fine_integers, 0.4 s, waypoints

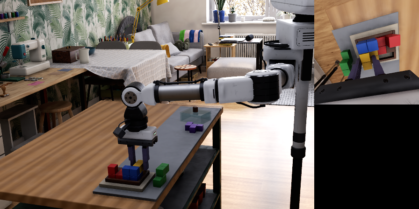R 746 262 930, -1 0 -100, 93 -36 -1, 30. Base. Camera 687 1490 1466, 0 -96 -27, -100 2 -4
74589,26243,93024,-25834,-17767,193,3050,0,0,0

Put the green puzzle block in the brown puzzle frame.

74089,26251,96024,-25805,-17817,194,3050,-53,-36,-1
